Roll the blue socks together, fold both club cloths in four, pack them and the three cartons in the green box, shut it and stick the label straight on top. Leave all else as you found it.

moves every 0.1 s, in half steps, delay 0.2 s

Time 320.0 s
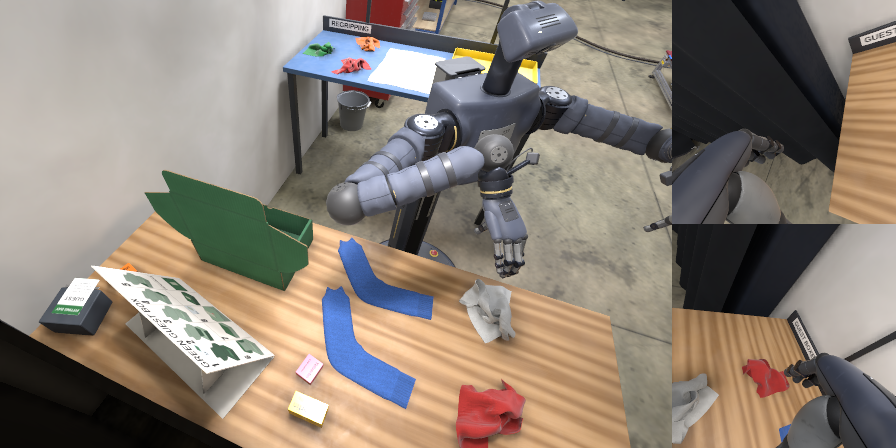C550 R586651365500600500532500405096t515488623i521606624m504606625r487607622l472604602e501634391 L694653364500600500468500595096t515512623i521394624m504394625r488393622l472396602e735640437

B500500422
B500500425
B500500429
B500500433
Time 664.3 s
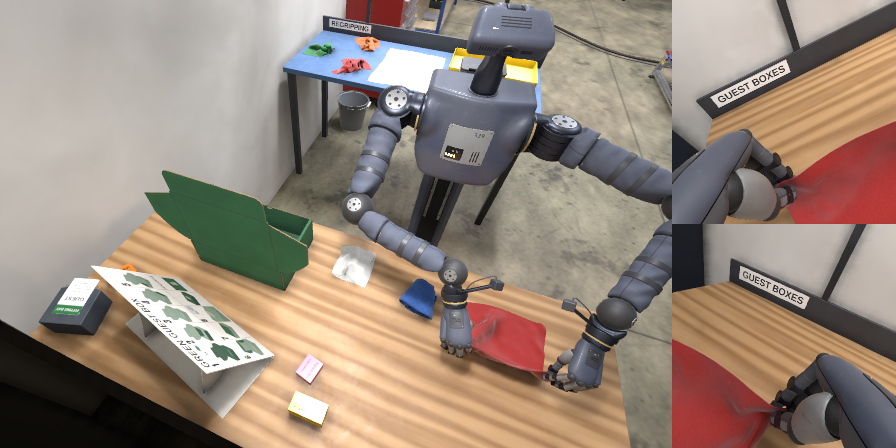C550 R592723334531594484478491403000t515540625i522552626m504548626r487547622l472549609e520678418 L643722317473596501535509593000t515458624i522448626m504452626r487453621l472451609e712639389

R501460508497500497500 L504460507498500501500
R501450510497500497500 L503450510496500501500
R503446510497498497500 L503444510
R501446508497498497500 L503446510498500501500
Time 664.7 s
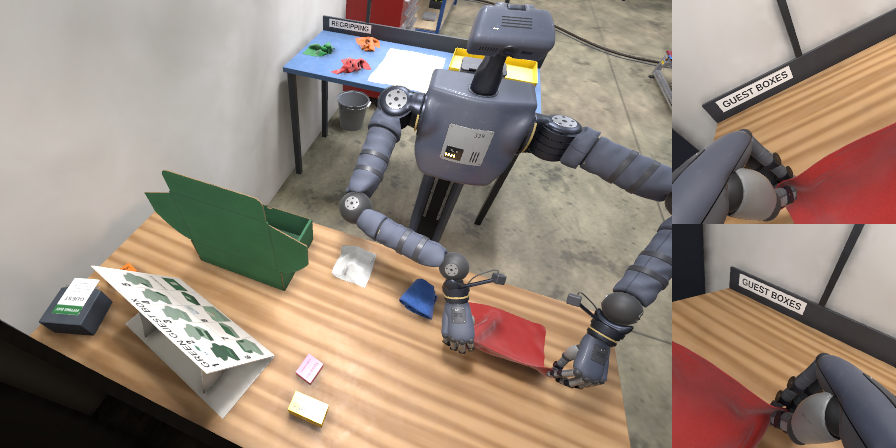C550 R593715335533593482478490403000t515540625i522552626m504548626r487547622l472549609e518676418 L643714318472596499535511593000t515458624i522448626m504452626r487453621l472451609e716636393

R501446508495500497500e486480494 L503446510498502501500
R502446508494500496500e487478494 L502446508497502503500
R503446510 L503446510497500503500
R503446510497498497500 L504444511
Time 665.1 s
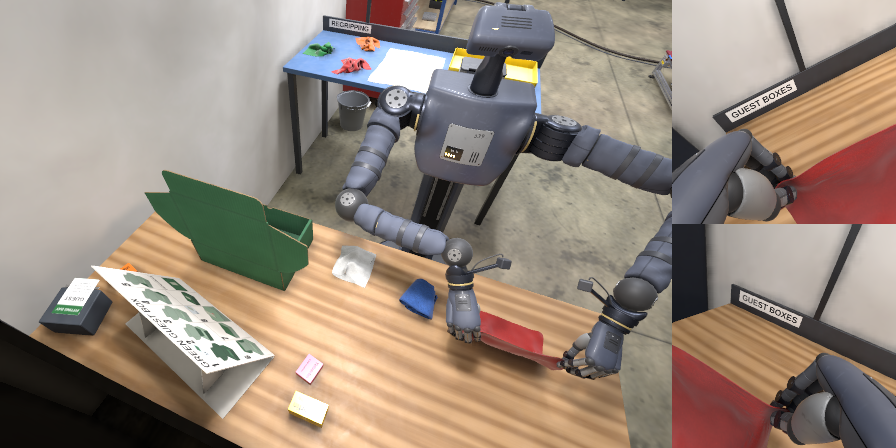C550 R593703337536591479478487403000t515540625i522552626m504548626r487547622l472549609e515672417 L644702320471596497535514593000t515458624i522448626m504452626r487453621l472451609e720634398

R504446511497498497500 L504446511498500501500
R502446512496500495500 L504446511
R504448511496500495500 L503446510498500501500
R503446510e491476492 L504446511498500501500
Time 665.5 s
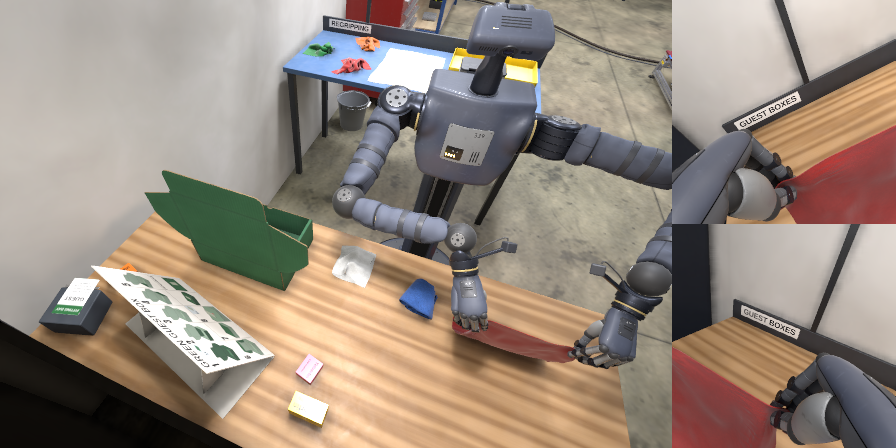C550 R594692339538590478478485404000t515540625i522552626m504548626r487547622l472549609e514669416 L645692322470595495535515592000t515458624i522448626m504452626r487453621l472451609e723632402

R503446510497498497500e491474492 L502446512498500501500e509488516
R504448511496498495500e494480496 L504448511498500501500
R501458510 L501458510
R500470506499500498500 L502470506
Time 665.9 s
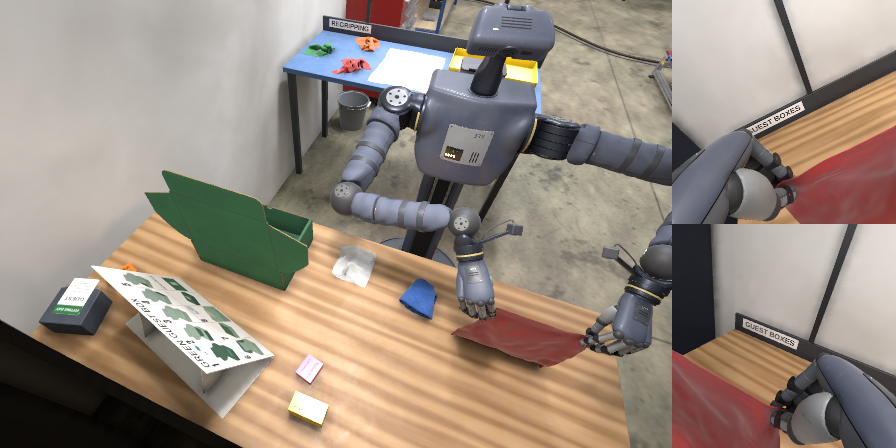C550 R595679341541588475478483404000t515540625i522552626m504548626r487547622l472549609e512664415 L646678325470595493535517592000t515458624i522448626m504452626r487453621l472451609e726630406

R501484502 L501486502
L500496500
hold
hold
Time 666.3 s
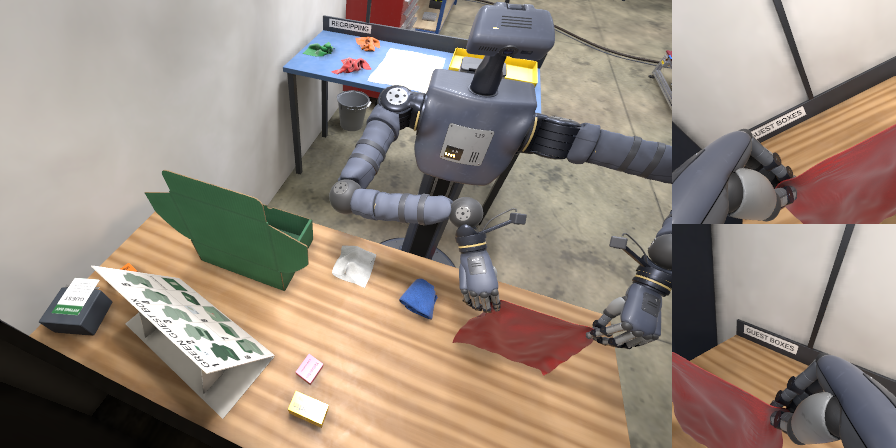C550 R595675342542587475478483404000t515540625i522552626m504548626r487547622l472549609e512662414 L646674325470595494535517592000t515458624i522448626m504452626r487453621l472451609e727630407

hold
hold
hold
hold
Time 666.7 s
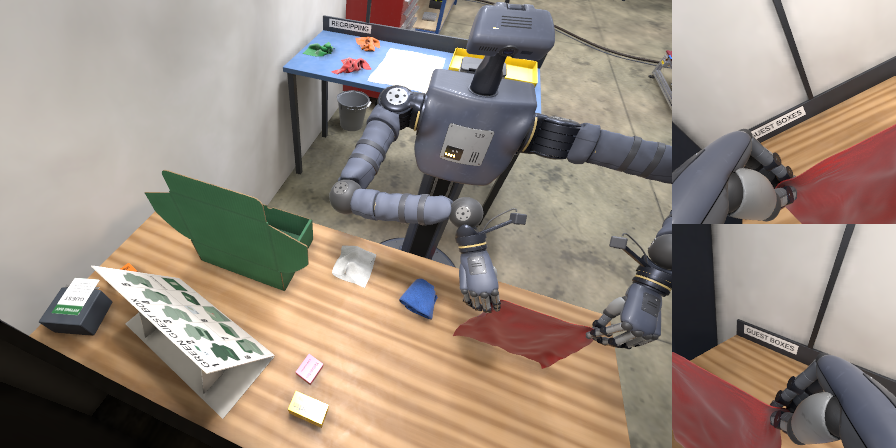C550 R595675342542587475478483404000t515540625i522552626m504548626r487547622l472549609e512662414 L646674325470595494535517592000t515458624i522448626m504452626r487453621l472451609e727630407

hold
L500498500498500501500
hold
hold
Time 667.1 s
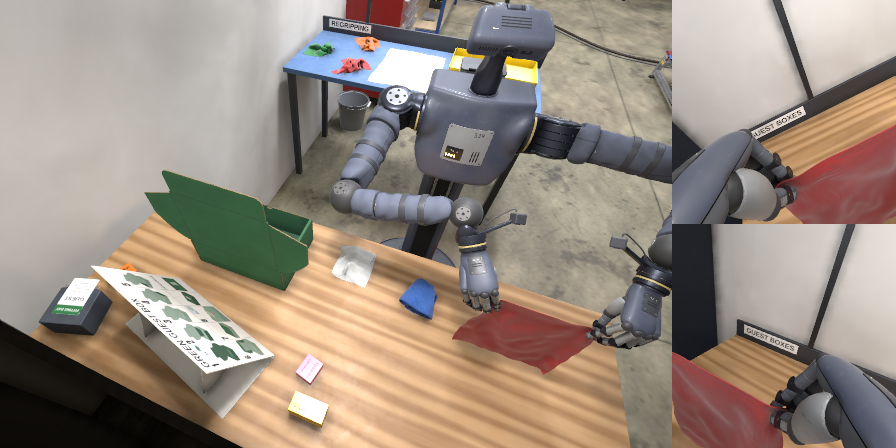C550 R595675342542587475478483404000t515540625i522552626m504548626r487547622l472549609e512662414 L646674325470595493535518592000t515458624i522448626m504452626r487453621l472451609e727630407

hold
hold
hold
hold
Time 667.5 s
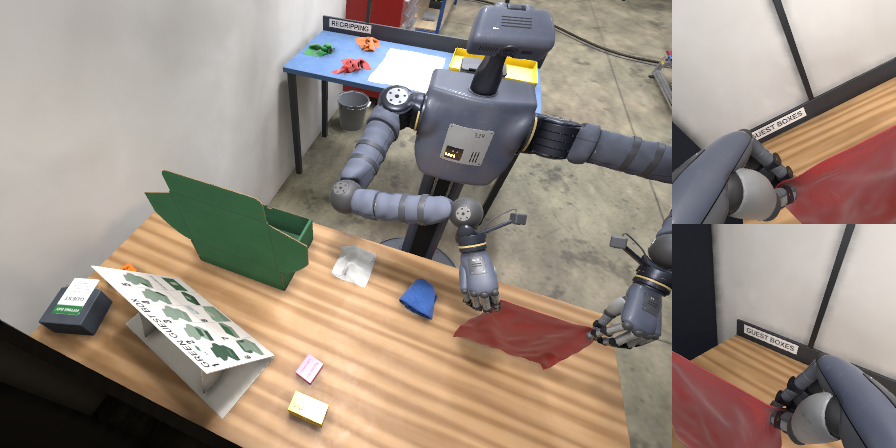C550 R595675342542587475478483404000t515540625i522552626m504548626r487547622l472549609e512662414 L646674325470595493535518592000t515458624i522448626m504452626r487453621l472451609e727630408

hold
hold
hold
hold
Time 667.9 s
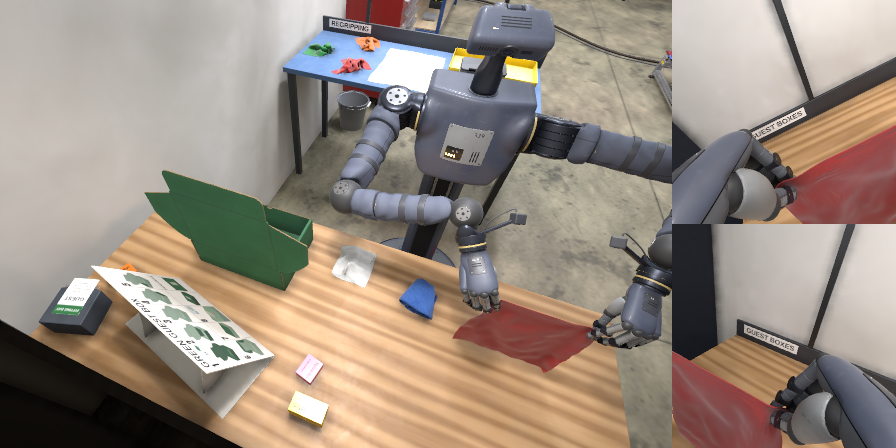C550 R595675342542587475478483404000t515540625i522552626m504548626r487547622l472549609e512662414 L646674325470595493535518592000t515458624i522448626m504452626r487453621l472451609e727630408

hold
hold
hold
hold
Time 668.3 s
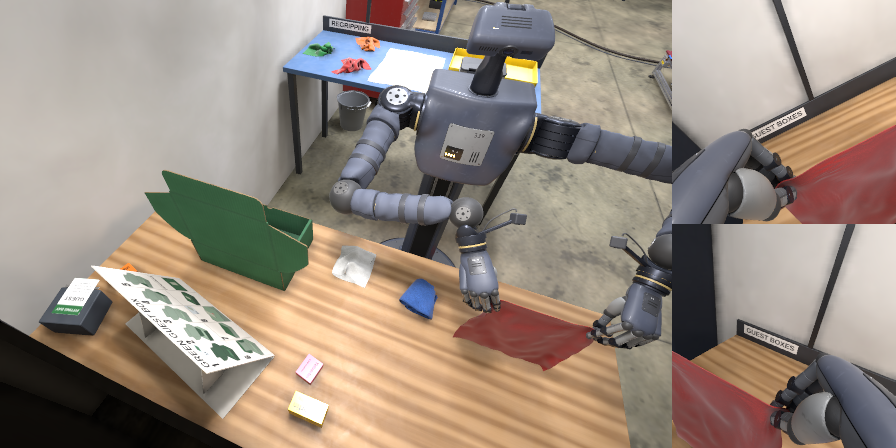C550 R595675342542587475478483404000t515540625i522552626m504548626r487547622l472549609e512662414 L646674325470595493535518592000t515458624i522448626m504452626r487453621l472451609e727630408

R501502502 L501502502
R501508502498500501500 L501508502498500501500
R501516502496500501500 L501518502
R502524508494500502500 L501524510496502501500
R504530518494498500500 L504528518494502502500
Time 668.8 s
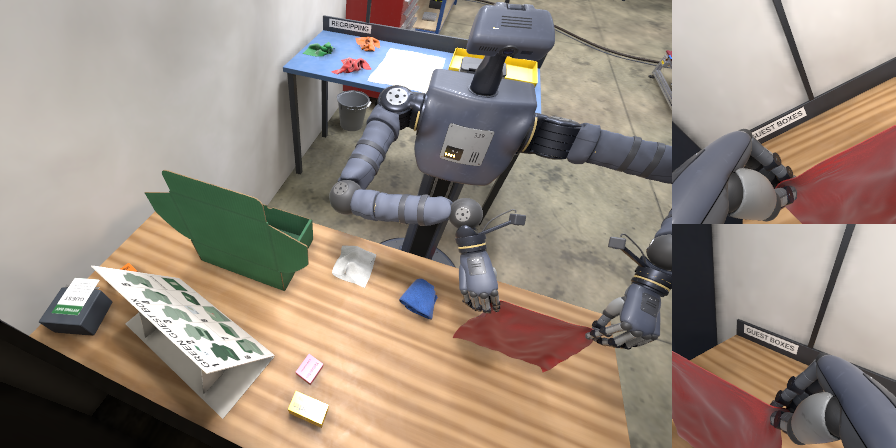C550 R595677342542587474478481404000t515540625i522552626m504548626r487547622l472549609e512664415 L646676325469595492535519592000t515458624i522448626m504452626r487453621l472451609e727630408

R507526527496498499500 L509526527
R510520532496498501500 L510522532497502503500
R511518534498496501500e492510509 L511518534
R511520534498496501500 L511518534498502501500
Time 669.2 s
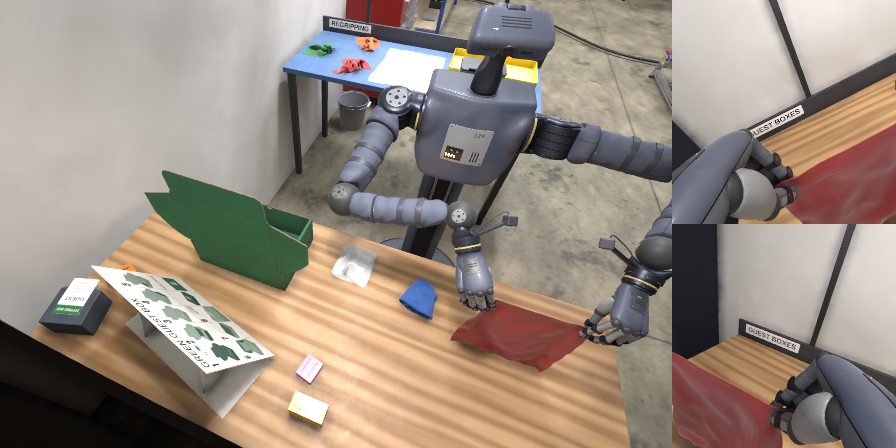C550 R597682347541586471480478405000t515540625i522552626m504548626r487547622l472549609e510669418 L647682331468594489536523591000t515458624i522448626m504452626r487453621l472451609e730634413

R511520534498496501500 L511520534
R511520534 L511520534498502501500
R510520532498496501500 L510520532498504501500
R510522532 L510522530
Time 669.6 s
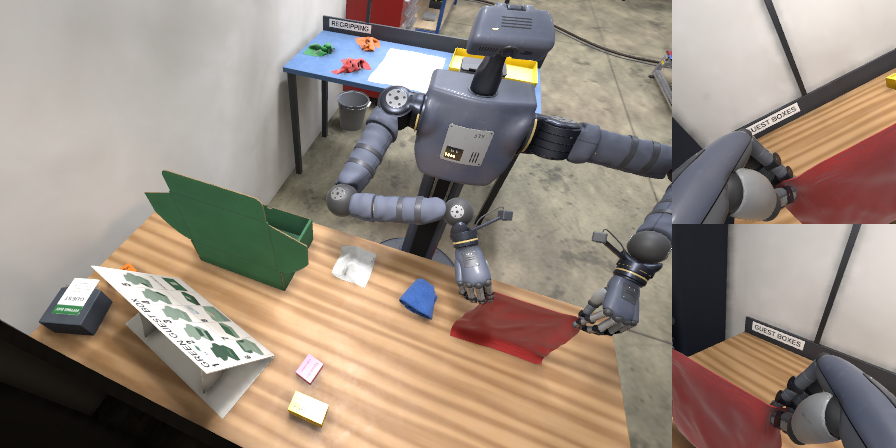C550 R599687355542586471482477404000t515540625i522552626m504548626r487547622l472549609e509672420 L650686338467594488537524590000t515458624i522448626m504452626r487453621l472451609e733637420

R508526531500496500500 L509526529500502500500
R507528527501496502500 L509528527500502500500
R508528525 L507530527500502500500
R509528527501498502500e499514511 L509530527500502500500
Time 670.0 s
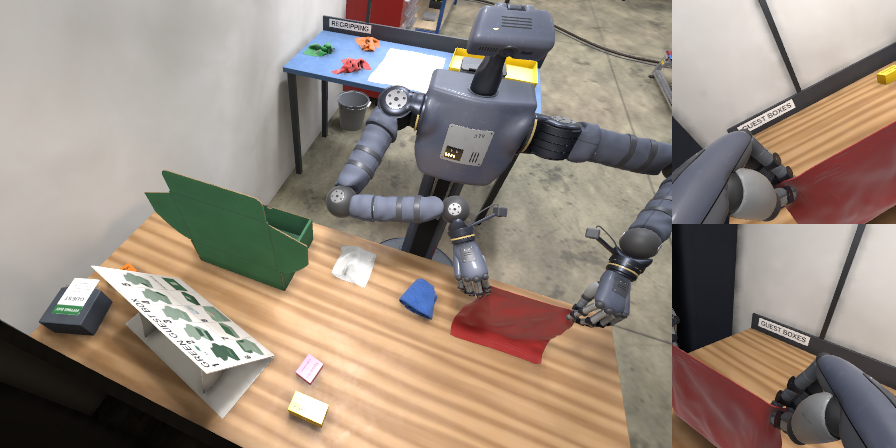C550 R601692361542586472485476404000t515540625i522552626m504548626r487547622l472549609e509676423 L652692345467594488538525589000t515458624i522448626m504452626r487453621l472451609e735639426

R509528527e497512509 L509528527500504500500
R509528527498496501500 L509528527
R509528529 L509528527500502500500
R509528527501498502500 L507528527
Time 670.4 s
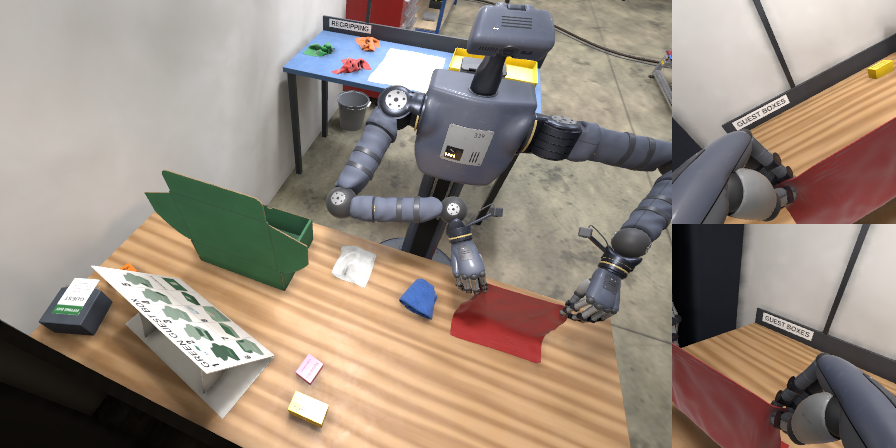C550 R603698367542587472487475404000t515540625i522552626m504548626r487547622l472549609e509679425 L654697350467594489540525588000t515458624i522448626m504452626r487453621l472451609e736639430

R509530527501496502500 L509528527500502500500
R509528527 L509528527
R507528527501498502500 L509530527500502500500
R507528527501498502500e501512510 L509528527499504503500
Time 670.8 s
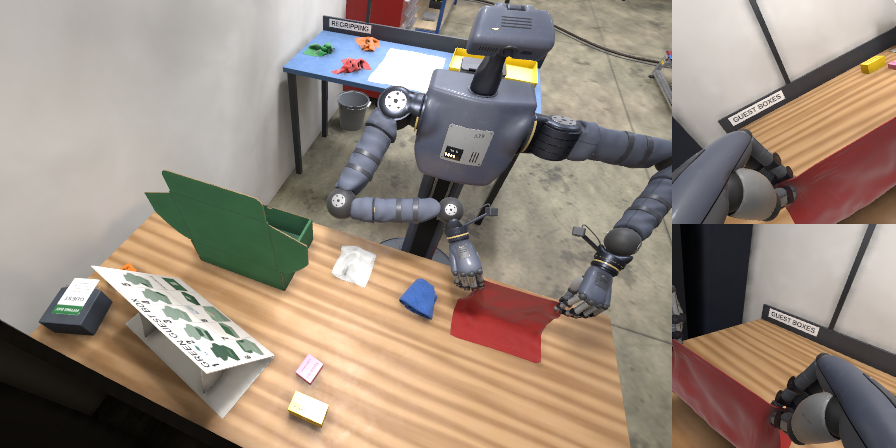C550 R605704373542587473490475404000t515540625i522552626m504548626r487547622l472549609e509683428 L656704356466594489541525588000t515458624i522448626m504452626r487453621l472451609e737640434

R509528527500496500500 L509528527
R509528527498496501500 L509528527500502500500
R509530527499498503500 L507528527
R509528527501498502500 L507530527500502500500
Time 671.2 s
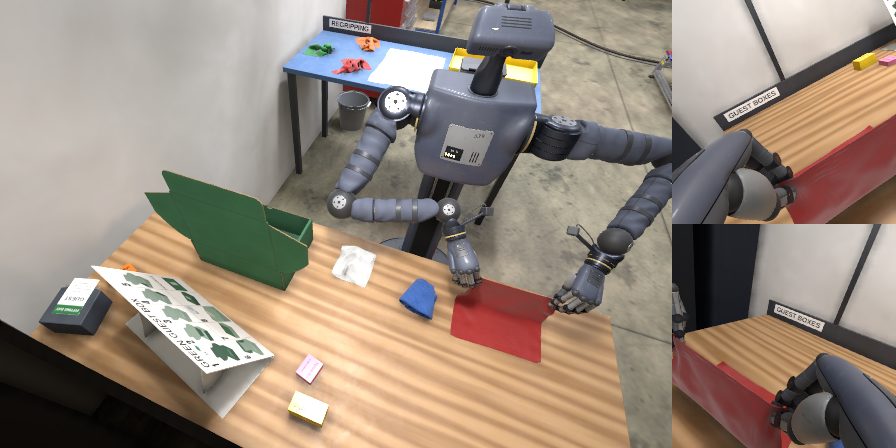C550 R607711379542587474492474404000t515540625i522552626m504548626r487547622l472549609e510688432 L658711362465593489543526586000t515458624i522448626m504452626r487453621l472451609e738641440

R509528527501496502500 L509530527500502500500
R509526527e502512512 L509526527500504500500
R507524523e501510510 L507522521
R505516515500498500500 L505516515
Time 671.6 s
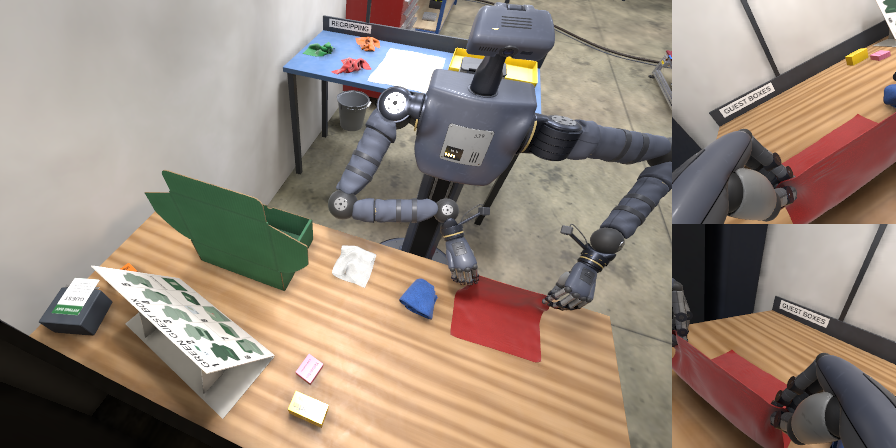C550 R609718385541588474495474404000t515540625i522552626m504548626r487547622l472549609e511691435 L660717368465593490545526585000t515458624i522448626m504452626r487453621l472451609e738642443

L502508508
R499502503
hold
hold
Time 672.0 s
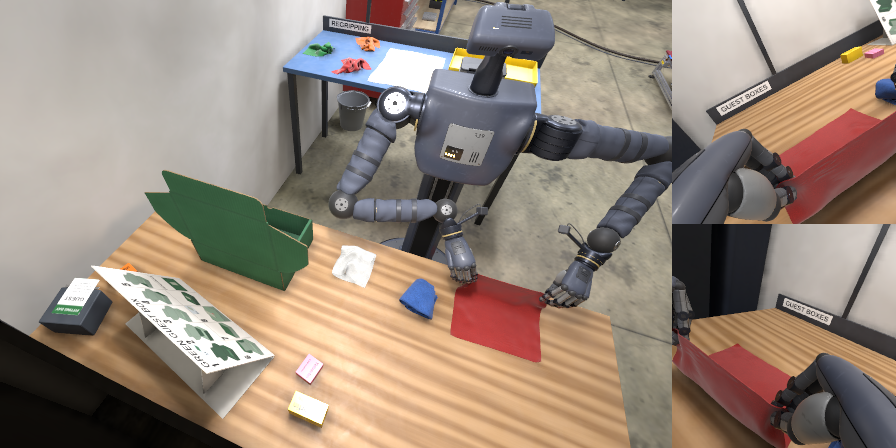C550 R609720387541588475495474403000t515540625i522552626m504548626r487547622l472549609e511692436 L660719371465593490545526585000t515458624i522448626m504452626r487453621l472451609e738643445

hold
R498498492504502501500 L496498493504498499500
R495496485509504501500 L493496485507498496500
R493494477511506503500 L493494477510496493500
R489492472515506501500 L491494471512494492500e496480449
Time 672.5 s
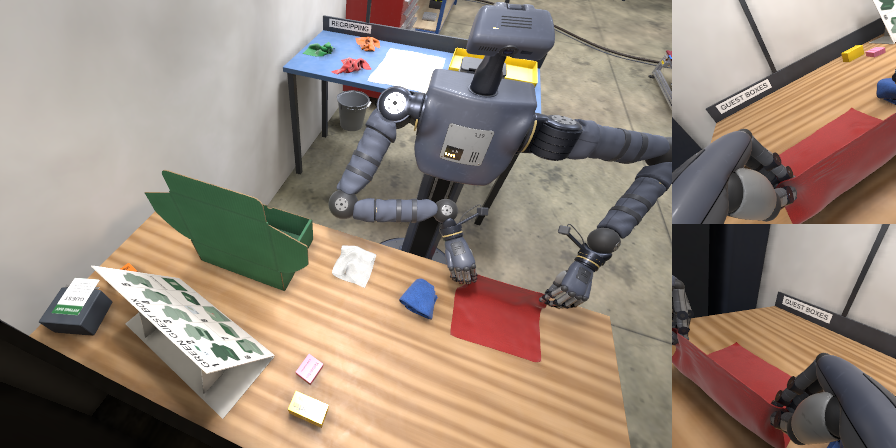C550 R609720386540588476494476403000t515540625i522552626m504548626r487547622l472549609e511692436 L660719370466594491544524586000t515458624i522448626m504452626r487453621l472451609e738643444

R490492470518506503500 L488492468514494491500
R490492470518508503500 L486494471516496491500
R490494470518508503500 L486494471516496491500
R490498470518506503500e507478475 L486496469514496491500
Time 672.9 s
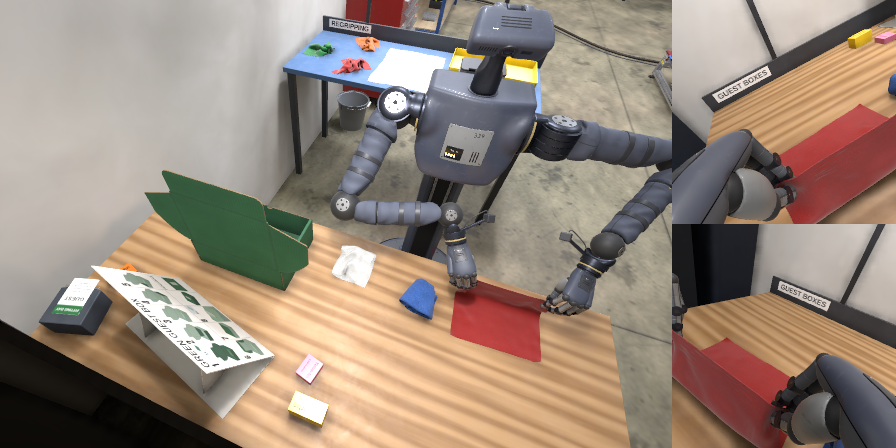C550 R607718380538592486489490401000t515540625i522552626m504548626r487547622l472549609e513688430 L658718363473596501542511590000t515458624i522448626m504452626r487453621l472451609e736639431

R490500468518506505500 L487500466514496491500
R490506468518504505500 L488506468514496491500
R490510468516504505500 L490508468514498491500
R490510468516504505500 L490510468514498491500
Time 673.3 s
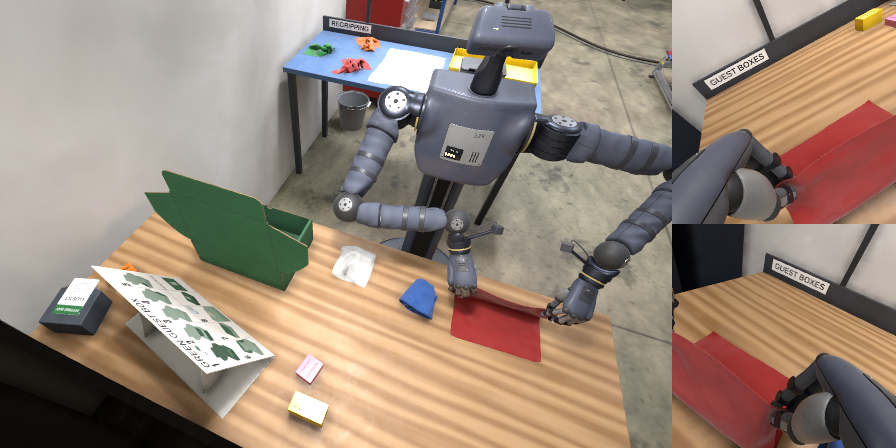C550 R604719373535594498485503401000t515540625i522552626m504548626r487547622l472549609e515684425 L655718356479597512540498592000t515458624i522448626m504452626r487453621l472451609e733638419

R491510467516504505500 L488510468512498492500
R492510469516504505500 L488512468511498490500
R490512470516504505500 L490514470513498489500
R490514470516502505500 L491514471512498492500
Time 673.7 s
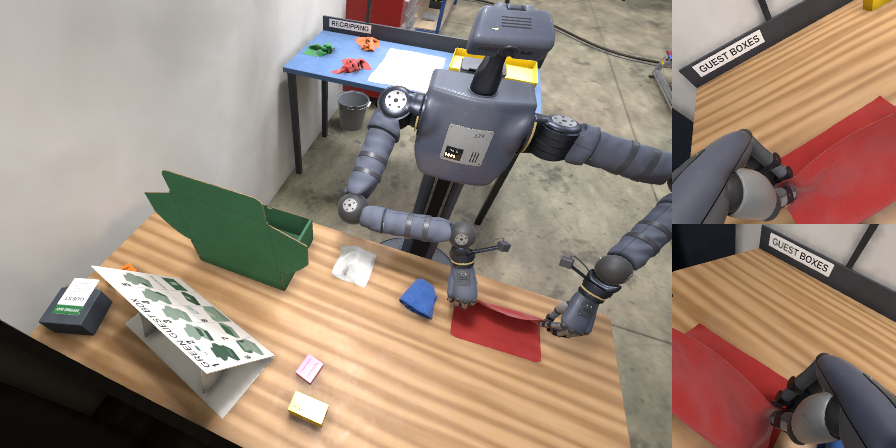C550 R602721366531595509482515403000t515540625i522552626m504548626r487547622l472549609e519681421 L653721349485597521538485591000t515458624i522448626m504452626r487453621l472451609e727637407

R491518471514502506500 L491518471510498493500
R494520475512502505500 L491522473510500491500
R492522475512500505500 L490522476510500491500
R492522475514500504500 L490522476510500491500
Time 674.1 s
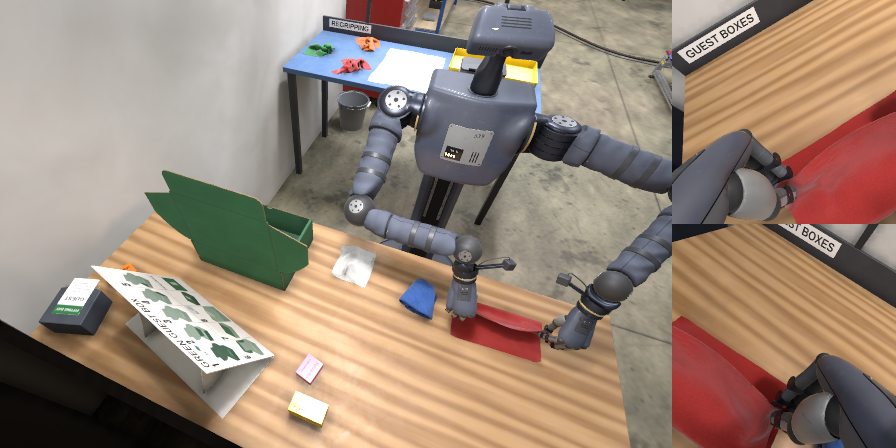C550 R600725361527594520479526406000t515540625i522552626m504548626r487547622l472549609e523679418 L651725343491595530536475590000t515458624i522448626m504452626r487453621l472451609e719637397

R492524475514500504500e522488484 L490522476508500491500
R495522477512500505500 L493522477508500491500
R494518481508500504500 L494518481506500494500
R496512487507502502500 L493512485504500494500
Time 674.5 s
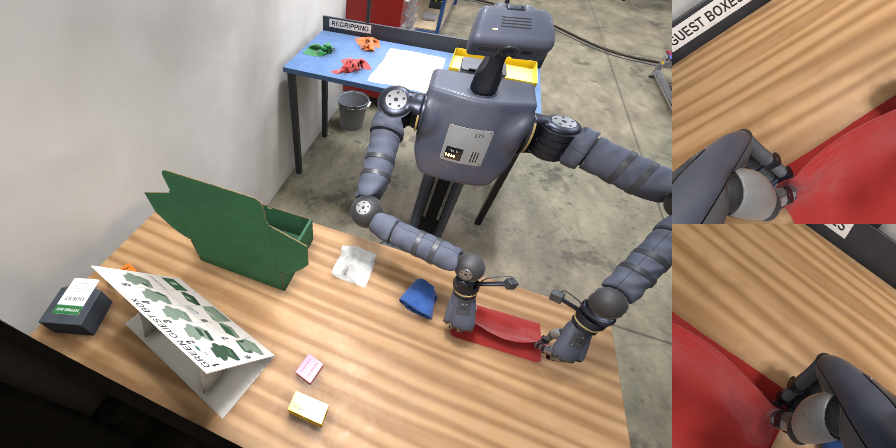C550 R599730355524592530478535409000t515540625i522552626m504548626r487547622l472549609e529677415 L649730338498593537534466588000t515458624i522448626m504452626r487453621l472451609e712638389

R498506494 L496506495503500497500
R499500498500500500500 L499500498
hold
hold
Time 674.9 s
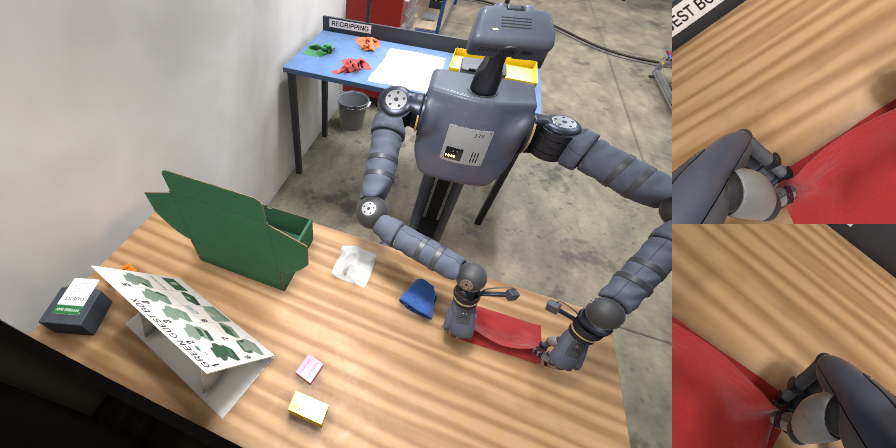C550 R598732353524592532478538410000t515540625i522552626m504548626r487547622l472549609e531677414 L649732337500592539533463587000t515458624i522448626m504452626r487453621l472451609e709639386

hold
Rt501515495r500501500l500501500 Lt501487495r500499500
Rt500507497i499496499m500502499r500507501l498506501 Lt501495497i498504498m500498499r499493501l499494501
Rt500493499i500512501m500512500r499515501l498516501 Lt500509500i499490500m500488500r499483502l498485501
Rt500483499i499518499m500519500r499523500l500522501 Lt500519500i499487499m500478500r500480501l499478501
Rt500480500i499518500m500523501r500518499l501517500 Lt500521501i499483500r500482499l501484500
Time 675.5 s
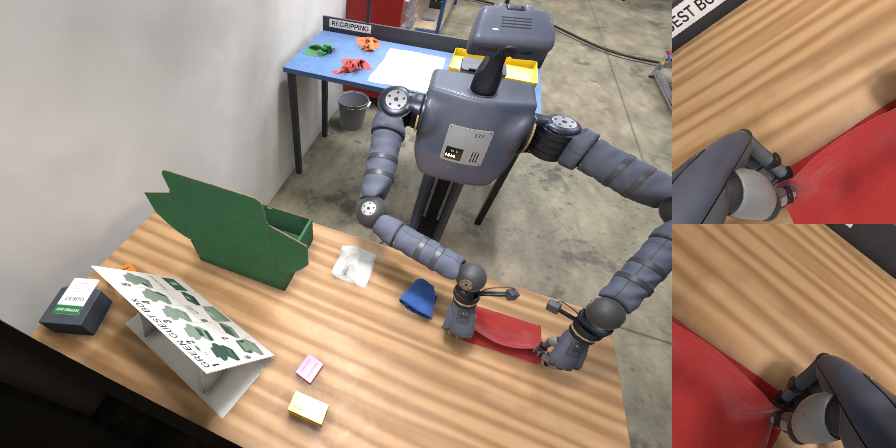C550 R598732353524592532478537410000t516540625i522553626m504549626r487550622l471552610e531677414 L649731337500592539533463587000t515458624i522447626m504451625r487450622l472448610e709639386

Rt500486500i499513498m500514499r501510499 Li500486500m500486500r501490499l501491499
Ri500505499r501505500l501505499 Lt500506501i500492500r501494499l502494499
Lt500501500
Rr500502500
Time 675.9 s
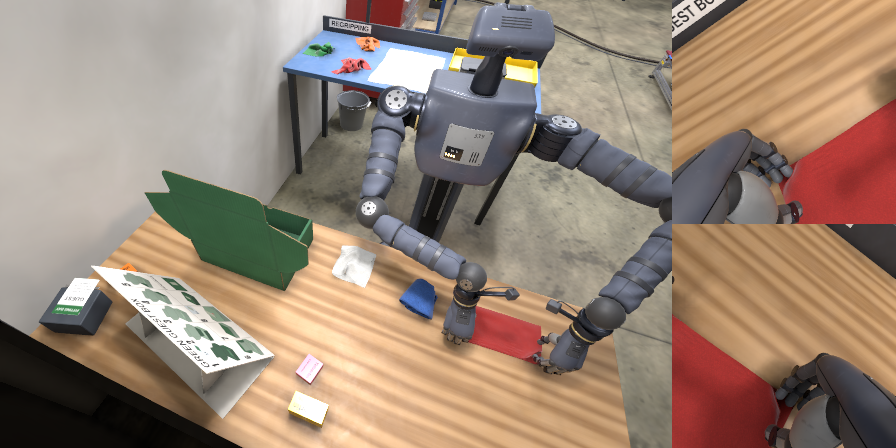C550 R598732353524592532478537410034t515522624i521571625m504572626r487570622l471571610e531677414 L649731337500592539533463587034t515478624i521429626m504430626r487430622l472429610e709639386

Ll500499500
hold
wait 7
R495500485 L495500485
R490500468 L490498468
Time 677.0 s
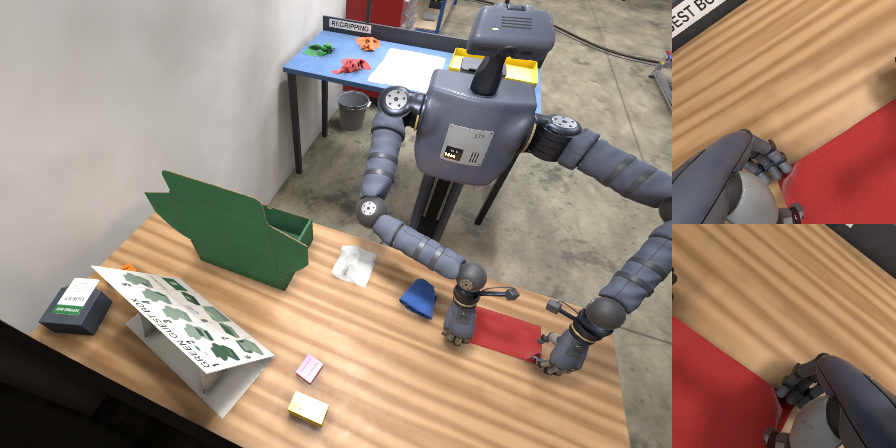C550 R598732353524592532478537410036t515521624i521572625m504572625r487572622l472574609e531677414 L649731337500592539533463587035t515478624i521428626m504428626r488428621l472426609e709639386

R487496460500498500500 L487496460500502500500
R488492462498496501500 L490494461
R494480475494490502500 L495482472497508499500
R502470487492482502500 L500470481495514497500e497484499
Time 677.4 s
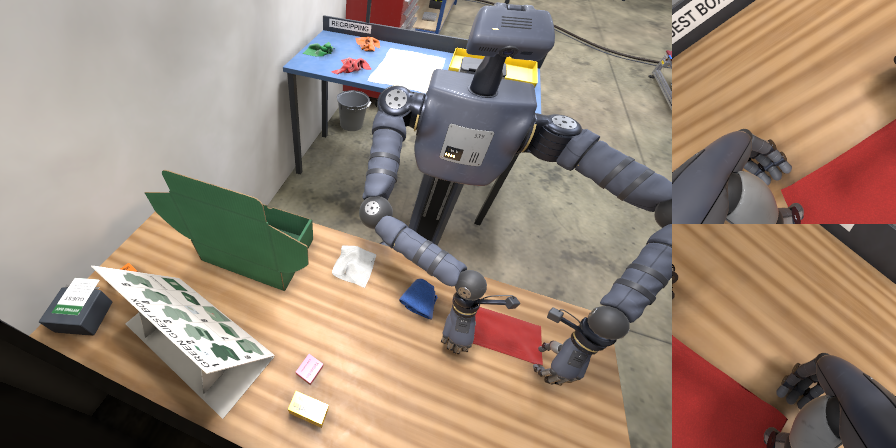C550 R596731346523592533479537410036t515521624i521572625m504572625r487572622l472574609e534674412 L646731329500592539534463586035t515478624i521428626m504428626r488428621l472426609e704640382

R505464490490478503500 L503462484493516498500e499482498
R504466492492480502500 L504466486493516498500
R501480496497488503500 L504480492
hold
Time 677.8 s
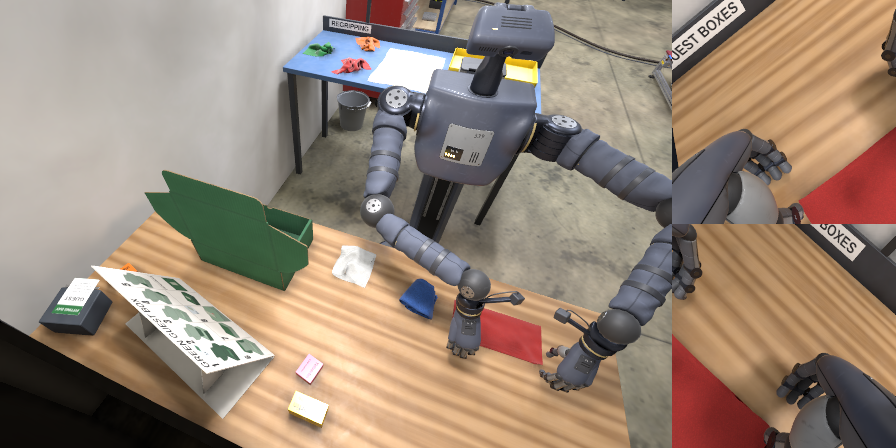C550 R596724343517594530492532405036t515521624i521572625m504572625r487572622l472574609e533671410 L647724325506594535543466584035t515478624i521428626m504428626r488428621l472426609e703637382

hold
hold
R505500503497492499500t500495500i500505500m500505500r500505500l500506500 L502498499500506500500
R510498505496484499500t500487500i500514500m500514500r500513500l500514500 L505494496500510500500
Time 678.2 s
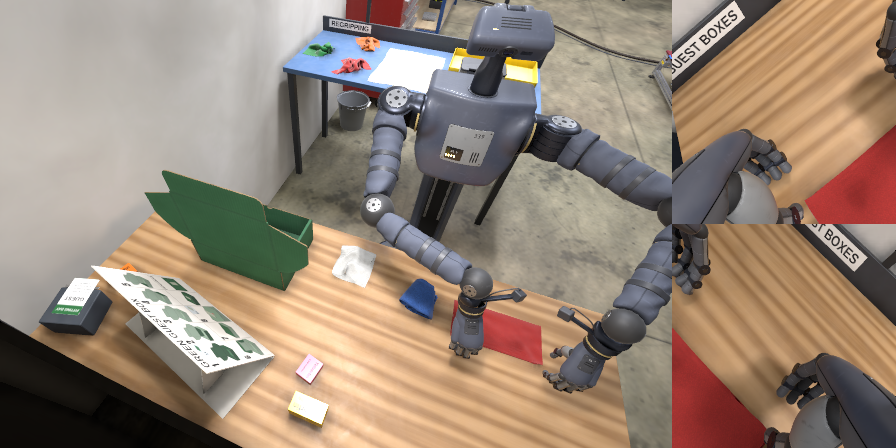C550 R596723343515594530493531405036t515521624i521572625m504572625r487572622l472574609e533670410 L647723324506594534544466583035t515478624i521428626m504428626r488428621l472426609e704637382

R516498510494476500500t500484500i500517500m500517500r500514500l501514500 L508490491499514498500
R523498512492468501500r500513500e494496502 L508488491497520499500
R523498512490466501500l501503499e496494499 L508488491497522499500
R520496510490466501500l500503499 L510488491499522498500
